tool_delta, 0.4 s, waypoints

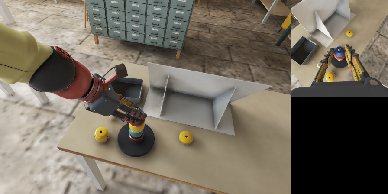R -8 410 303, 55 79 27, 45 0 -89, 42. Camera 604, 5 74 67, 100 -6 0

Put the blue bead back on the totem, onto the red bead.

R498501502500500500491
